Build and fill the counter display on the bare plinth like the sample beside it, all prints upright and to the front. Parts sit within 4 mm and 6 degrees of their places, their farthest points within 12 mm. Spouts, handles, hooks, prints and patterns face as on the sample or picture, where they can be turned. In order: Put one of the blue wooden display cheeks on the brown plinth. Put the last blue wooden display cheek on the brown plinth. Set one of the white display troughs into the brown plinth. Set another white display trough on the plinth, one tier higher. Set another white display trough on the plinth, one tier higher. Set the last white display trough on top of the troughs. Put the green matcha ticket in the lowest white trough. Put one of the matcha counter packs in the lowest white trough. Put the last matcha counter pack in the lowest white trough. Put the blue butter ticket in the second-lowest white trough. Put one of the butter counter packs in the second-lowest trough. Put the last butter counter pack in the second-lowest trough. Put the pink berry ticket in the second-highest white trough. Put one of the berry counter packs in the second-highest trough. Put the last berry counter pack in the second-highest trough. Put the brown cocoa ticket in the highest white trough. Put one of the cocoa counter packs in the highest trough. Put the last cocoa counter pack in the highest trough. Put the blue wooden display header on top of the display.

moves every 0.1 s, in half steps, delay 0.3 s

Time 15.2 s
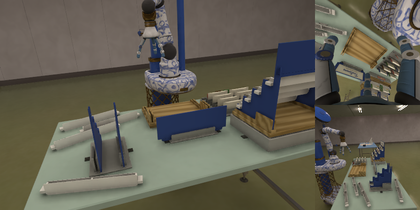C521 R492538562500600499595500530142t500418647i571541647m429541647e504464642

hold
R500494500
R500480500e500482500
R500464500e500464500
R500456500e500456500
R500458500e500458500
R500470500e500462498
R500488500
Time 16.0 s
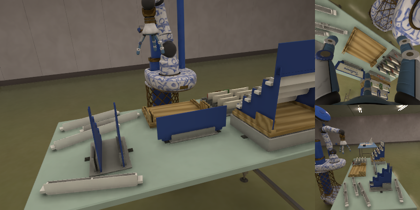C521 R492531562500600499595500530142t500418647i571541647m429541647e504458642

hold
R500498500
hold
hold
hold
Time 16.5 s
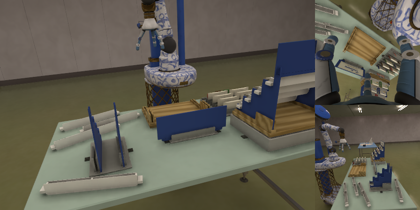C521 R493527562500600499595500530142t500418647i571541647m429541647e504453642

B501495500
B503487499
B505477498
B507469498
B508461497
B509454496
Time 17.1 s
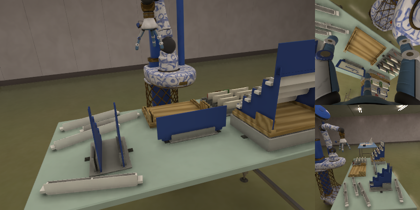C521 R489527560500600499595500530142t500418647i571541647m429541647e499453639

B511449496
B512444496
B513441496
B513440496
B512441496
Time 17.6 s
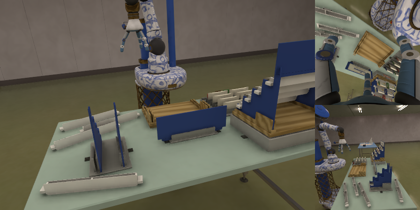C521 R466527548500600499596500529142t500418647i571541647m429541647e476453626

B512442496
B512446496
B511449496
B509456496
B508463497
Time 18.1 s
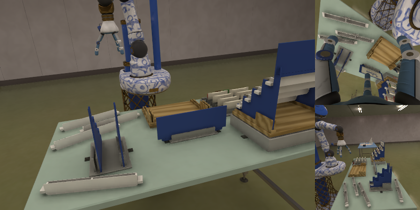C521 R436527533500600499596500527142t500418647i571541647m429541647e448453611

B506471498
B504479499
B502489499
hold
hold
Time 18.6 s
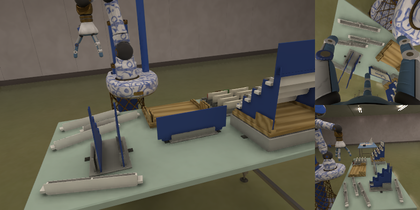C521 R416527523500600499597500526142t500418647i571541647m429541647e430453602

hold
hold
R501490494t500502500i498499500m502499500
R504482482498500500500t500508500i493496500m507496500
R509496459497500497500t500512500i490494500m510494500
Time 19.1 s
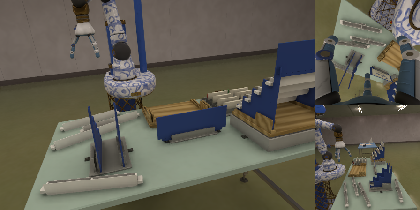C521 R414527522500600499597500526142t500418647i571541647m429541647e430453602

R516518436495500497500t500511500i491495500m509495500
R519532420495500497500t500508500i491495500m509495500
R521536412493500496500t500506500i491495500m509495500
R520538408491502496500t500505500i491495500m509495500
R520538406491502496500t500505500i491495500m509495500
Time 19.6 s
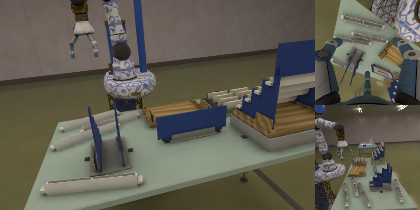C521 R417528511502600497597499526123t500431647i560535647m440535647e437451589

R520538406491500496500t500507500i491495500m509495500
R520540406490500498500t500507500i491494500m509495500
R522540409489502496500t500508500i490494500m510494500
R522538409489502496500t500508500i490494500m510494500
R520538408491500496500t500508500i495498500m509495500
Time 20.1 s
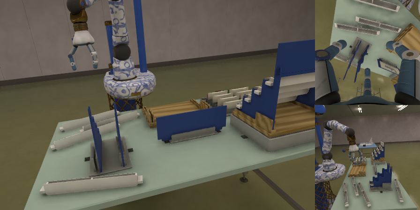C521 R423537489505599491596497526100t500438647i548528647m452528647e450455567

R520538406491500496500t500508500i495497500m504497500
R520538408489502496500t500509500m503498500e511546431
R520538408489502496500t500502499i496497499m504498499
R522538407491500496500t500510498i485491496m515491496
R520538406491500496500t500504500i499500500m500500499
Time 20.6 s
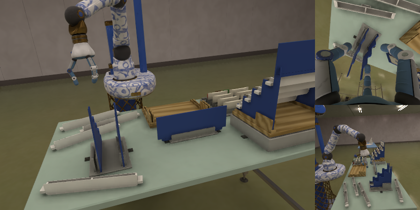C521 R429549461509598483597496526072t500452647i537521647m464521647e456468541

R522540407489500496500t500508500i493497499m505497499
R522538409489502496500t500500501i507504502m493504502
R518534416491502496500m495503501
R516530426493500496500
R512522443493500496500
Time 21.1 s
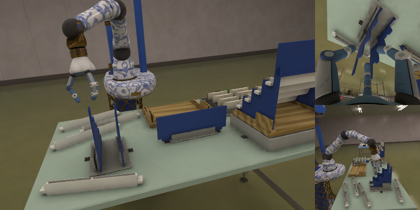C521 R435559435512596476596495526055t500461646i529517646m471517645e454485524

R508514463
R504506482
hold
hold
R500498500
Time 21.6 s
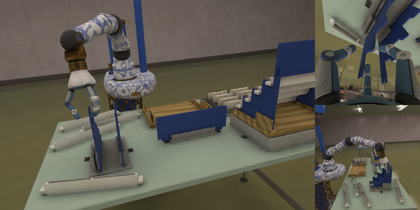C521 R439566420514595472596493526064t500460647i535520647m465520646e450497516

R500500500
R502514498498500500500e510504500
R504530499
R504548499
R502562500
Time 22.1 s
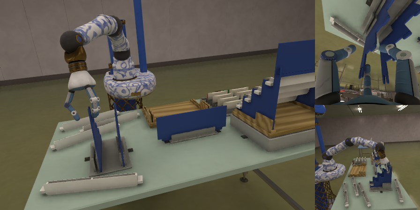C521 R439566419514595471596493526064t500460647i535520647m465520646e451498516

R500570500
R500570502
R498562500
R498552502
R498536502
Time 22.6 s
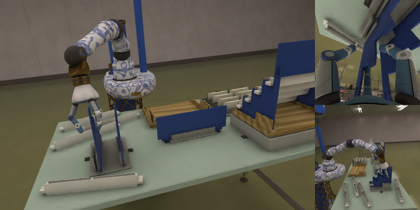C521 R440582419514595471596493526064t500460647i535520647m465520646e451503513

R500522500
hold
R500502500
hold
hold
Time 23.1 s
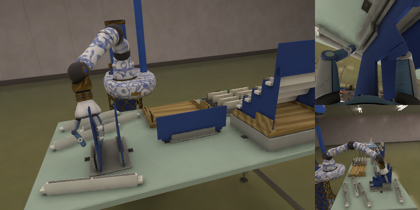C521 R439593419514595471596493526064t500460647i535520647m465520646e451507512

Rt500511500i491495500m508495500
Rt500509504i490495501m509495502
Rt500519497i490495500m509495501
Rt500523492i490494499m510495500
Rt500526490i491494499m511494499
Rt500520491i490493498m511493498
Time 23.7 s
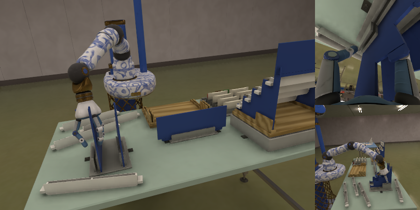C521 R439593419514595471596493526049t500468649i528516648m471516648e451507512

Rt500517493i490492498m511492497
Rt500516491i489491496m512490495
Rt500515493i488489495m512488494
Rt500515493i487487493m512486493
Rt500515493i488486493m511484493
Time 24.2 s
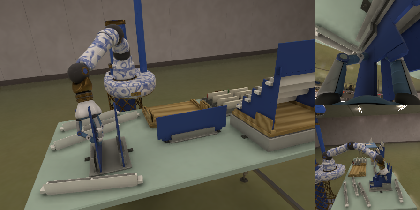C521 R439593419515594471596493526019t500497639i520513648m480514648e451507512

hold
R500498498
R500486498
R500466500i498493497m503493497
R500438502i497490496m504490496e510476510
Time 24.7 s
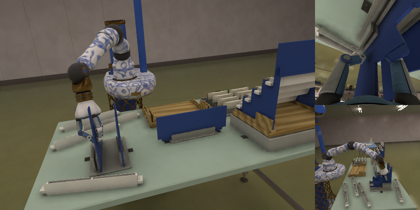C521 R439593419514595471596493526017t500499641i520515648m480514648e451507512

R500422500i498486495m505488495e507472514
R502412498i495482494m506483494
R500408500i492481493m508481493
R500408502i491480493m509480493
R500408500
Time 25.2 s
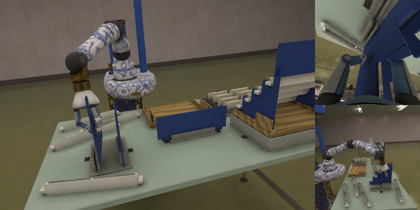C521 R439579419514594470596494526019t500500641i521516648m480515648e452500514

R500408500500500500500
R498410500
R500410500
R502410500
R509410506
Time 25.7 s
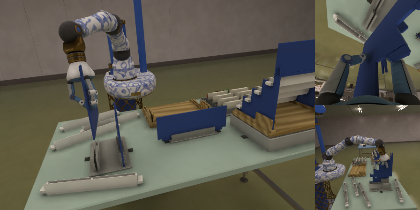C521 R439553419514594470596494526018t500499641i520515648m480514648e448494517

R519414516
R540426533
R561446548502500500500e563430548
R575476561e580422566
R580502566502500500500e577426578
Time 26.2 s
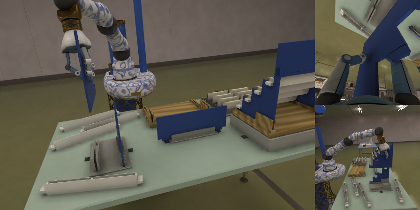C521 R442529422514594470596494526018t500499641i520515648m480514648e446491519

R581516571e565436577
R583522571504500501500e553448575
R583524571e543458568
R583524571504500501500e537466565
R581524571
